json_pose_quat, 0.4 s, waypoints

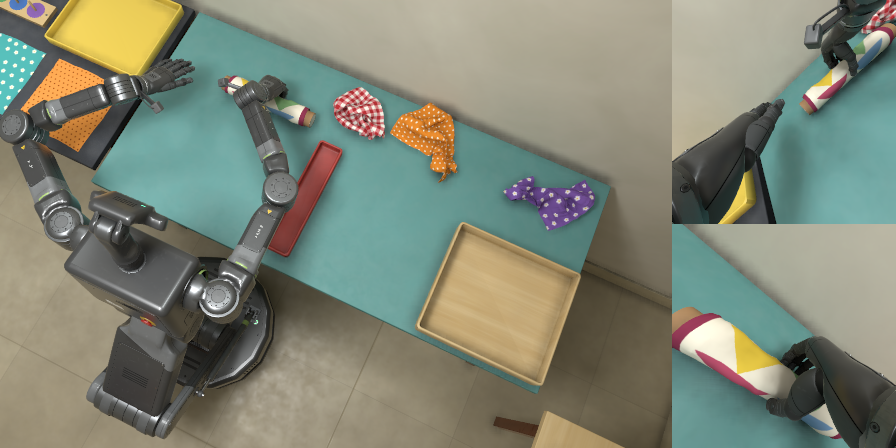R 712 1 40, 0 -1 -100, 100 0 0, 49, tips 16 10 125, 21 75 126, 4 75 125, -13 74 122, -27 70 110. L 560 244 131, 8 -1 -100, -98 17 -8, 29, tips 56 -104 74, 27 -143 97, 4 -153 102, -18 -145 98, -40 -122 85. Base. Camera -1 -554 1626, 26 11 -96, 42 -91 1
{"right": {"position": [0.712, 0.001, 0.040], "rotation": [0.003, 0.708, 0.706, -0.002], "gripper": 0.049, "thumb": [0.016, 0.010, 0.125], "index": [0.021, 0.075, 0.126], "middle": [0.004, 0.075, 0.125], "ring": [-0.013, 0.074, 0.122], "little": [-0.027, 0.070, 0.110]}, "left": {"position": [0.560, 0.244, 0.131], "rotation": [0.030, -0.643, 0.765, -0.031], "gripper": 0.029, "thumb": [0.056, -0.104, 0.074], "index": [0.027, -0.143, 0.097], "middle": [0.004, -0.153, 0.102], "ring": [-0.018, -0.145, 0.098], "little": [-0.040, -0.122, 0.085]}, "base": [0.000, 0.000, 0.000]}

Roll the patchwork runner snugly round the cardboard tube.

{"right": {"position": [0.712, 0.002, 0.059], "rotation": [0.002, 0.708, 0.706, -0.002], "gripper": 0.034, "thumb": [0.016, 0.029, 0.123], "index": [0.021, 0.065, 0.124], "middle": [0.004, 0.070, 0.125], "ring": [-0.013, 0.071, 0.122]}, "left": {"position": [0.560, 0.243, 0.132], "thumb": [0.055, -0.104, 0.074], "ring": [-0.018, -0.144, 0.098], "little": [-0.040, -0.123, 0.086]}}
